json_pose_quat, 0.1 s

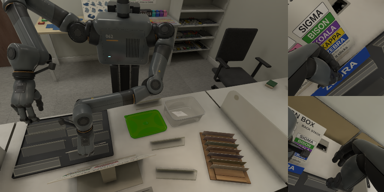R 482 -325 327, 0 1 -100, 100 0 0, 40, tips 17 18 124, 26 74 124, 6 75 125, -13 40 66. L 508 -176 105, -43 -10 -90, -89 -11 44, 0, tips 17 -41 124, 24 -55 124, 6 -53 125, -13 -51 121. Base. Camera 903 29 814, -73 10 -68, 7 100 7
{"right": {"position": [0.482, -0.325, 0.327], "rotation": [0.003, -0.706, -0.708, -0.005], "gripper": 0.040, "thumb": [0.017, 0.018, 0.124], "index": [0.026, 0.074, 0.124], "middle": [0.006, 0.075, 0.125], "ring": [-0.013, 0.040, 0.066]}, "left": {"position": [0.508, -0.176, 0.105], "rotation": [0.184, 0.733, -0.642, -0.131], "gripper": 0.000, "thumb": [0.017, -0.041, 0.124], "index": [0.024, -0.055, 0.124], "middle": [0.006, -0.053, 0.125], "ring": [-0.013, -0.051, 0.121]}, "base": [0.000, 0.000, 0.000]}

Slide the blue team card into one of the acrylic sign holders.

{"right": {"thumb": [0.016, 0.018, 0.124], "middle": [0.006, 0.074, 0.125]}, "left": {"position": [0.506, -0.177, 0.103], "rotation": [0.182, 0.732, -0.645, -0.127], "thumb": [0.019, -0.051, 0.120], "index": [0.024, -0.048, 0.122], "middle": [0.006, -0.050, 0.123], "ring": [-0.013, -0.050, 0.120]}}
